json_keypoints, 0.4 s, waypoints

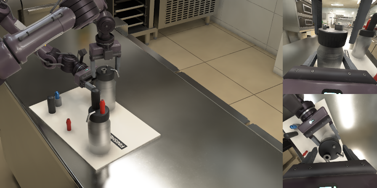R 573 -86 1048, 0 0 -100, 94 -33 0, 83. L 574 -85 977, 17 -97 -14, -98 -18 1, 77. Base. Camera -250 -1201 1890, 56 61 -56, 76 -65 4
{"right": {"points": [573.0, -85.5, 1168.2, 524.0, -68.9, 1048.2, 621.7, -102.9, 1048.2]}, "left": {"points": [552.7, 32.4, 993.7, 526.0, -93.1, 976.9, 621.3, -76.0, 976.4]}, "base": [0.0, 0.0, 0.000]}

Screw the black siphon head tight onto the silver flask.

{"right": {"points": [572.7, -85.3, 1168.6, 532.1, -71.7, 1048.6, 612.8, -99.9, 1048.5]}, "left": {"points": [552.3, 32.4, 993.4, 530.4, -92.1, 976.1, 616.1, -76.8, 976.0]}, "base": [-0.1, 0.0, 0.000]}
